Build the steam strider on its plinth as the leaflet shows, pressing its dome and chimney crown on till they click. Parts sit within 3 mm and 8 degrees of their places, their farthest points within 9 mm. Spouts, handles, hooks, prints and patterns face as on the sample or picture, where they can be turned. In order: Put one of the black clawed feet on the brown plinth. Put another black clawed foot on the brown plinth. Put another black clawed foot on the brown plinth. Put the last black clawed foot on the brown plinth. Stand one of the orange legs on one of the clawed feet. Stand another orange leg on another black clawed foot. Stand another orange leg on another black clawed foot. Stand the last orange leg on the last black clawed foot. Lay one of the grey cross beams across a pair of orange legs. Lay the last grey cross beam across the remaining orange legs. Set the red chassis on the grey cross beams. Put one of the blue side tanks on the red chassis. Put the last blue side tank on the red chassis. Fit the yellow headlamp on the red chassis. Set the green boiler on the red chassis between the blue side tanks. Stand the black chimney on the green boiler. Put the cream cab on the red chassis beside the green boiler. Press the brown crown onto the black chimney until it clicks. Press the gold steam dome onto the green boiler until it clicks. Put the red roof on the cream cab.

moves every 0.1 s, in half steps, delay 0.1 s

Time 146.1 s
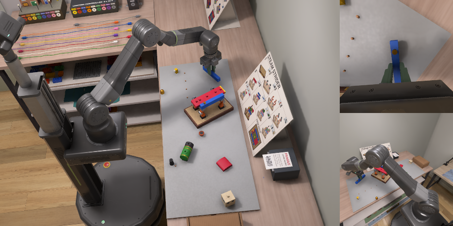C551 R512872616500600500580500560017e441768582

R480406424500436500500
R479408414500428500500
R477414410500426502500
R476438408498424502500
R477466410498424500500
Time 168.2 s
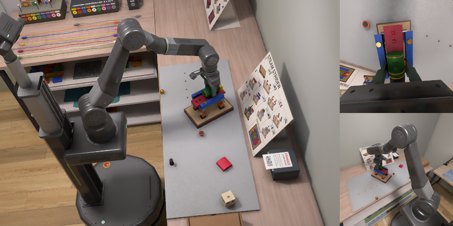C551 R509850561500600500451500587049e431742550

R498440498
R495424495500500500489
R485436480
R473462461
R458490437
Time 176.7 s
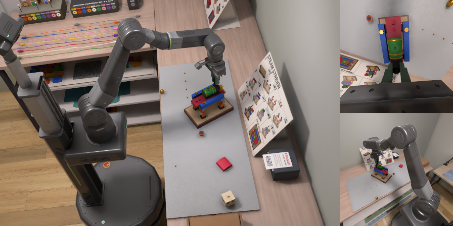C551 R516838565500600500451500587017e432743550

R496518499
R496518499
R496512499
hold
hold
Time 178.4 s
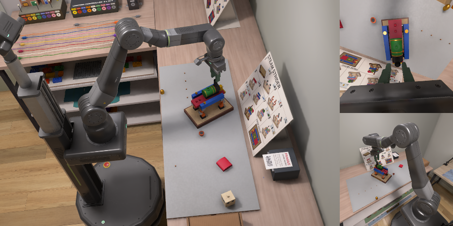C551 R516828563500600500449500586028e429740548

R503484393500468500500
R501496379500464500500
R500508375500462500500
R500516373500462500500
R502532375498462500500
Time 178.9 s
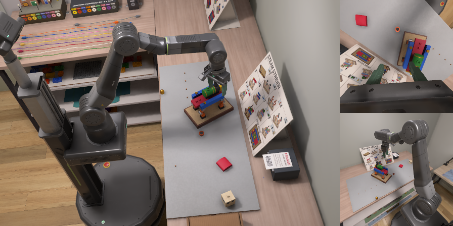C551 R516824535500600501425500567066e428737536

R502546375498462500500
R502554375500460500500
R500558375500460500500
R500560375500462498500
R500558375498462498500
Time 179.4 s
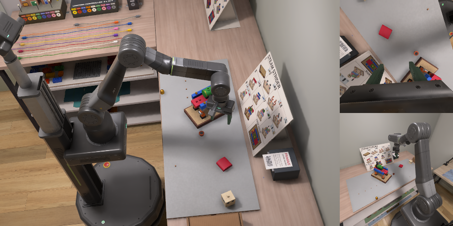C551 R518837500500600501406499535066e435742522

R500558375498462500500
R503558377500460500500
R503560377500460498500
R500560375498462498500
R501558377498462500500
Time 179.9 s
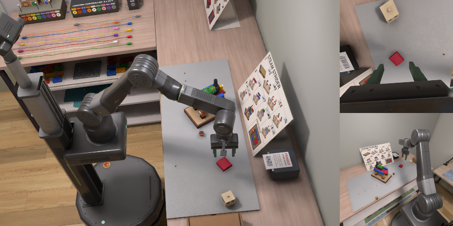C551 R518854466500600501400500499066e445754504

R503556379500462500500
R502548391500466498500
R501536409498472498500
R499520444498480498500
R498508472500490500500
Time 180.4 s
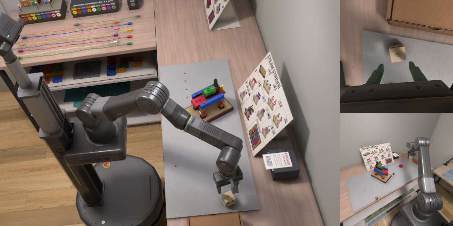C551 R519868434500600501405500467066e452771486

R499500490
hold
R499498504498500498500
hold
hold
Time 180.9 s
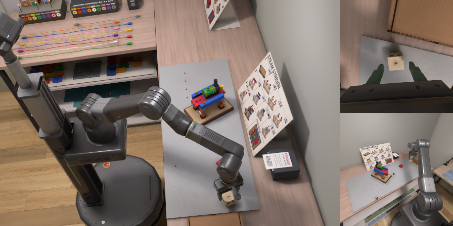C551 R519869430500600500407500463066e453773483

hold
hold
hold
R499496504
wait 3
R498514502
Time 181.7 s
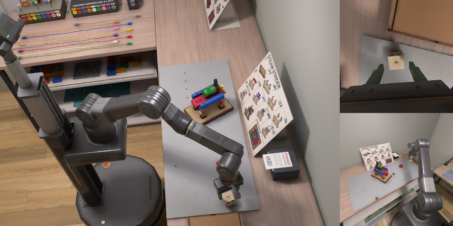C551 R519869431500600500407500463066e453773484

R498528502
R498534502
R498530502
R496524502500498500500
R498512500500498500460
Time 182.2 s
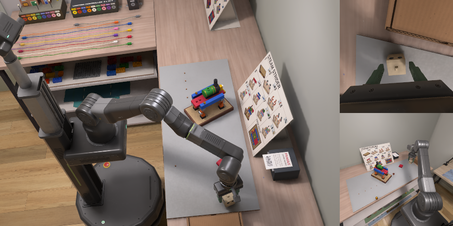C551 R519877431500600500407500463066e454776483

R498504500500500500460
R498502502500500500460
hold
R498498502500500500460
R498498502500500500490
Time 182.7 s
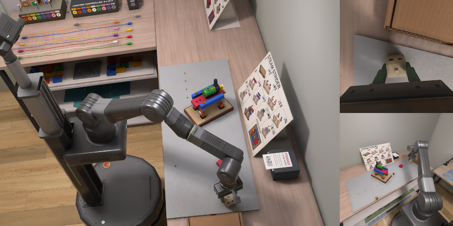C551 R519878431500600500407500462045e455777483

R498498502500500500490
R498498502500500500490
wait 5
R498496500
R498492500
R498482502
R497470508500502498500
R493460525500508498500
R488454546500516500500
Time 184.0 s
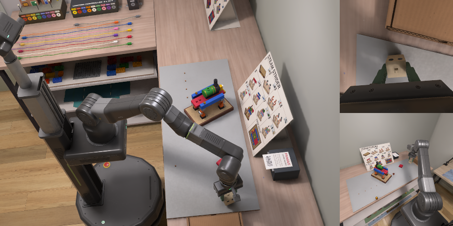C551 R519874432500600500407500464045e454775483

R481450577500526500500
R476450602500534500500
R474450618500538502500
R473452620500540502500
R473452620500542500500
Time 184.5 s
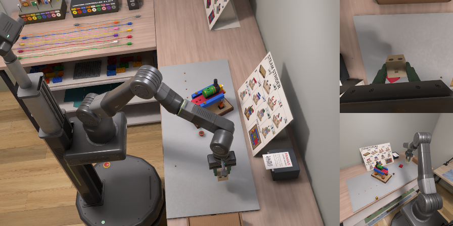C551 R514862457500600500400500492045e447758497

R471452621500542500500
R471452621500540500500
R473452620500540502500
R473452622502542502500
R473454622502542500500
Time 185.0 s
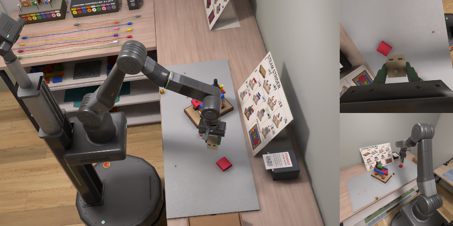C551 R507849489500600500405500530045e435742515

R473454620500540500500
R473458620500540500500
R473468620500542500500
R473478620502542500500
R475488620502540500500
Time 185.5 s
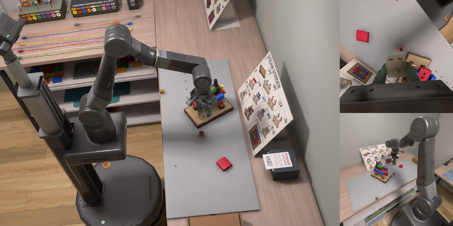C551 R500839522500600499424501564045e421733530

R474498616500540502500
R477512606500536502500
R479526587502530500500
R485530556502520500500
R492524529502510500500
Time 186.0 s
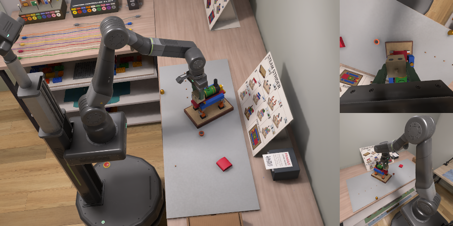C551 R494842550500600500448500585045e417732542

R497512510
R498502500500502500500
hold
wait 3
R498498498
R498498496
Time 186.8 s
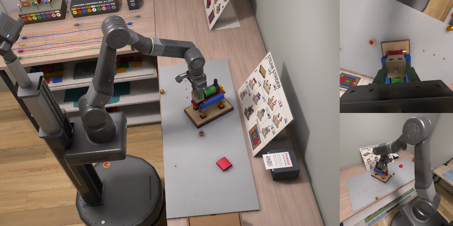C551 R493845553500600500451500587045e418733543

hold
hold
hold
R498506498
R498510498
R498510498
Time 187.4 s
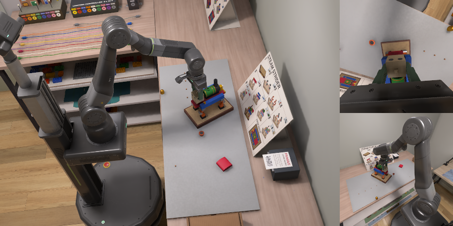C551 R493846552500600500451500587045e418733543

R498506500
R500504500
R500506500
R498516498
R496524499
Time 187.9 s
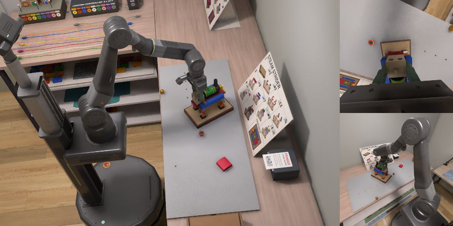C551 R494848552500600500451500587045e420734544

R496520499
hold
hold
R496508499498500500510
R496502499
R496500499
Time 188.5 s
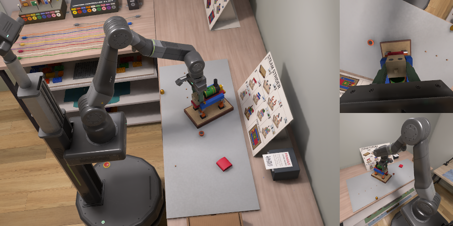C551 R493849552501600500451500587045e420734544

hold
hold
hold
hold
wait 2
R500496500
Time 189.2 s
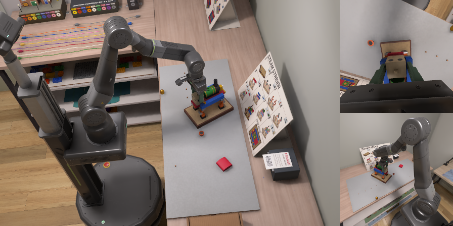C551 R493849552500600500451500587055e420734544

R500484500
R498466498
R497440492502502500500
R498426484500506500492
R500440466500512500500
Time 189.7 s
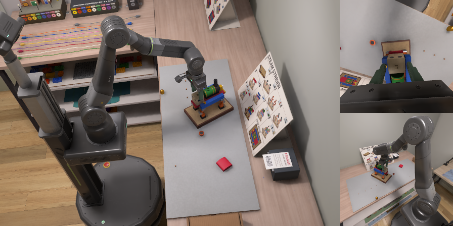C551 R493842552500600500451500587055e416732543

R501466445500520500500
R503496427500526500500
R502522417500530500500
R501552415500530500500
R502574421500528500500
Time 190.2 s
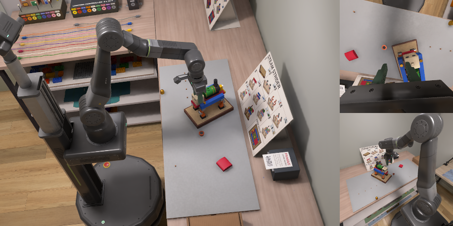C551 R494836536500600500470500595047e414730536

R500586437498522500500
R499590458498516500500
R497590478
R499588492500504498500
R498586500
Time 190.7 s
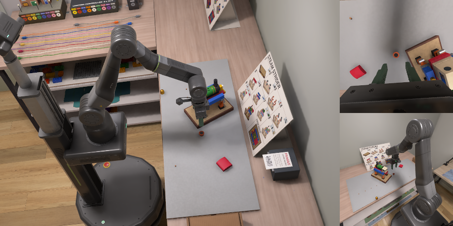C551 R495859521500600500487500599047e428737532

R498578500
R498554500
R498528500
R498510500
hold
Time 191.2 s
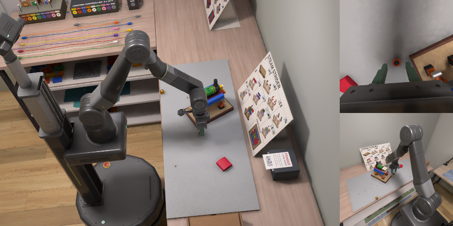C551 R495877521500600500488500599047e439745533

R498498500
hold
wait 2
R500508500
R498518500
R498524500
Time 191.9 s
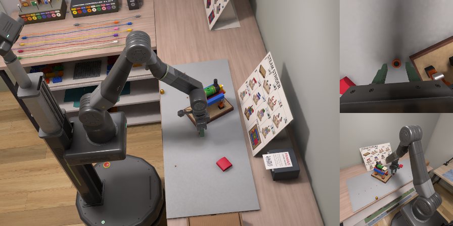C551 R495878521500600500488500599047e439745533

R498522500
R498516500
R498510500500500500460
R498506500500500500460
R500504500500500500460
